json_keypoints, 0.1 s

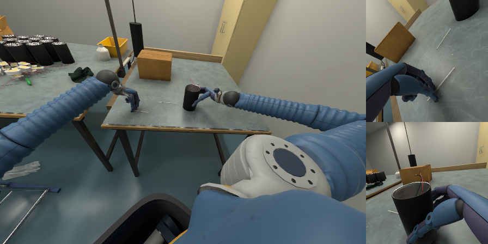R 471 -637 70, 64 52 -57, 70 -70 15, 92, tips 15 -15 141, 23 93 142, 6 90 142, -11 85 137. L 681 -336 14, -3 1 -100, -43 90 3, 9, tips 15 -27 144, 24 -52 142, 6 -49 142, -9 -32 71. Camera 119 -70 505, 41 -58 -70, -74 -66 12
{"right": {"points": [394.1, -699.1, 137.8, 431.8, -598.2, 60.9, 510.1, -676.4, 78.2], "thumb": [14.6, -15.1, 141.0], "index": [23.1, 93.4, 142.0], "middle": [6.4, 90.2, 141.9], "ring": [-10.8, 85.0, 137.5]}, "left": {"points": [685.1, -337.7, 134.1, 674.7, -323.2, 14.6, 687.2, -349.2, 13.8], "thumb": [14.7, -26.9, 144.2], "index": [23.8, -52.2, 141.7], "middle": [6.1, -49.2, 141.8], "ring": [-8.7, -31.6, 70.7]}}

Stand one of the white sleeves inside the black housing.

{"right": {"points": [394.3, -699.1, 138.3, 437.1, -603.3, 62.6, 505.1, -671.2, 77.5], "thumb": [14.9, -10.6, 142.1], "index": [22.9, 89.2, 141.9], "middle": [6.4, 89.4, 141.9], "ring": [-10.8, 84.8, 137.5]}, "left": {"points": [685.0, -337.4, 127.1, 676.2, -325.9, 7.6, 684.9, -344.0, 6.9], "thumb": [14.7, -31.9, 143.2], "index": [23.8, -48.2, 141.7], "middle": [6.1, -45.7, 141.9], "ring": [-7.9, -31.7, 70.8]}}
